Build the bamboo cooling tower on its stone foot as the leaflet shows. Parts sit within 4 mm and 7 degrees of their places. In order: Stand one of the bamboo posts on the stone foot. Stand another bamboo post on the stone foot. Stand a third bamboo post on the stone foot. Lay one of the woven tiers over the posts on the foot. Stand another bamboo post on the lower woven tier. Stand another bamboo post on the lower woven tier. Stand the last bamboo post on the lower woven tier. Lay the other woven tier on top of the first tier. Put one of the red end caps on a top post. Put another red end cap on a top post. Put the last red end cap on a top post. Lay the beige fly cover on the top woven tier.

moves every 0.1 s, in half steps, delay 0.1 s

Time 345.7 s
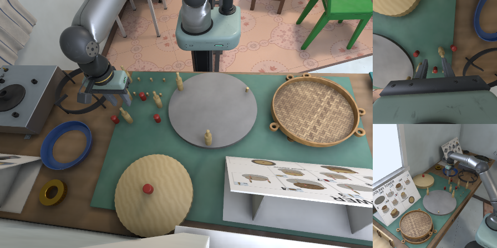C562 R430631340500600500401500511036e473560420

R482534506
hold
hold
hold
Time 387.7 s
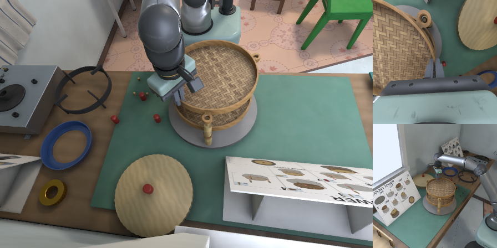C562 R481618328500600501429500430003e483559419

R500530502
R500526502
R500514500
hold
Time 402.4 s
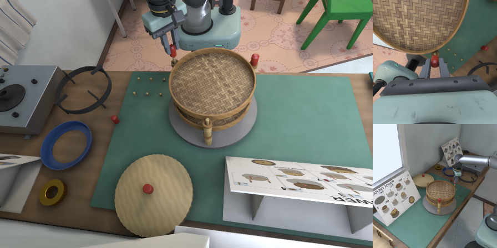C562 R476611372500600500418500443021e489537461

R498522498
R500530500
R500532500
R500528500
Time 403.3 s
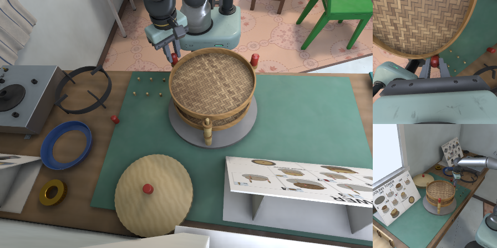C562 R476619372502600502418502443021e488538458

hold
hold
hold
R500496500
R500474500
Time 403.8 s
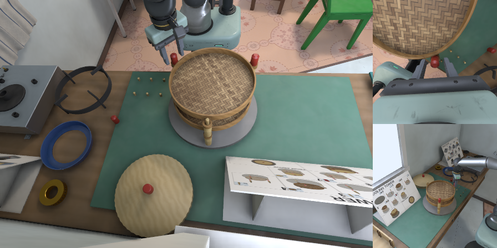C562 R476619372502600502418503443046e488538458

R494452498
R470452485498504498500
R443466471494510498500
R425496463492512498500
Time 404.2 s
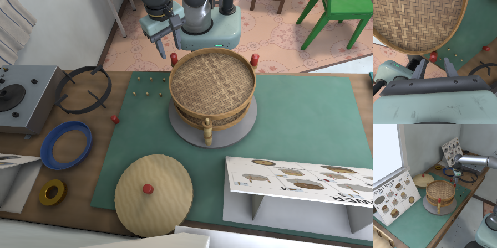C562 R473611371502600501417502444046e487538458

R417526458490514496500
R415546456490514496500
R417552458490514498500
R421554460490514498500
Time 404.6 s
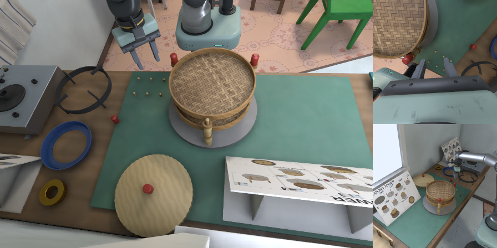C562 R455615362505600494412501452046e481541450

R421558460490512498500
R423558460490512498500
R423558462490512498500
R423560462490512498500
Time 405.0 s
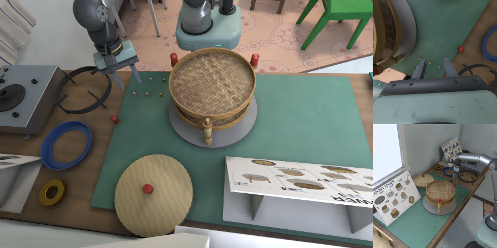C562 R438627353506599487408500461046e472547440

R425562463492512498500
R429564465492512498500
R435564467492512498500
R450554477494508500500
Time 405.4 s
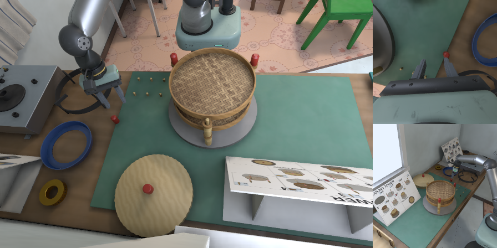C562 R421641345506598480405500470046e461556431

R472540485496504500500
R488520494
hold
hold
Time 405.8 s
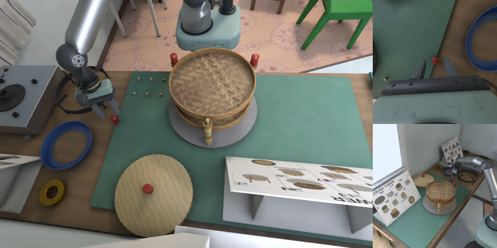C562 R413650341506597477403500474046e455562426

hold
R500520500
R500538500
R500540500
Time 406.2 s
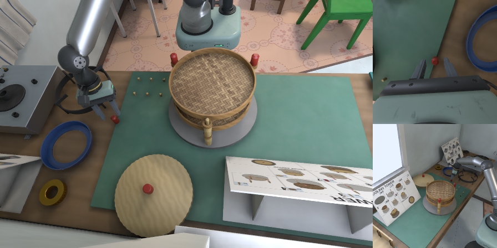C562 R413653341506597477403500474046e455562426

R500528500
R500514500
R500504500
hold
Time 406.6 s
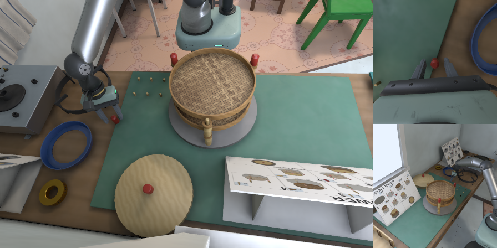C562 R413658341506597477403500474046e454564424

R500500500500502500460
R500500500500502500460
R500500500500500500472
hold
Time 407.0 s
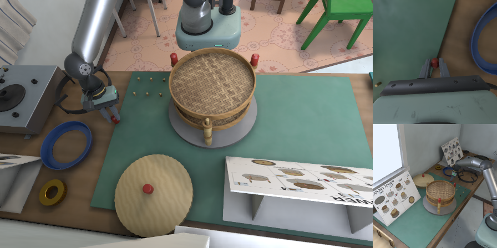C562 R413658341506597477403500475021e454564424

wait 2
R500480500
R504454500
R516430496
R530418489
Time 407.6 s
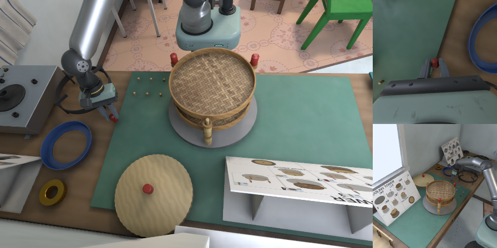C562 R414654341506597477403500475021e455563426

R552422483
R568430479
R579438474
R583446472
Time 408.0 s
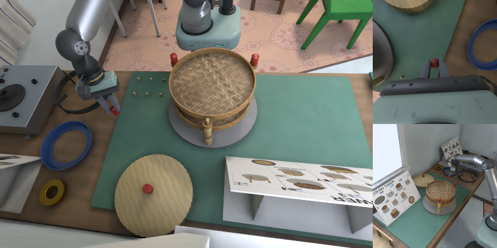C562 R424637338506597477403500475021e462557428

R587452472
R589454472
R589458472
R589458470
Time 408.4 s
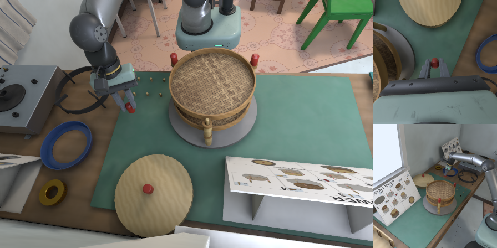C562 R443625331506597477403500475021e471554429

R591460470
R591462470
R591464470
R593466470
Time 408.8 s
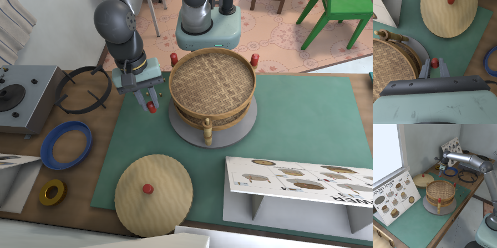C562 R464616325506597477403500475021e479553427

R593468470
R595470470
R595478470
R589486470
